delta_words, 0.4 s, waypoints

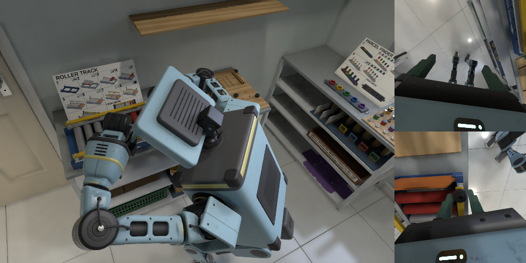R -125 999 896, 0 100 0, 59 0 -81, 36. L -204 815 546, 0 100 0, 31 0 95, 110. Base. Camera 1880, 5 75 66, 100 -7 0

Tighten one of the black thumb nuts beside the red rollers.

R down 1 cw 35 close 10 L right 0 B500500500
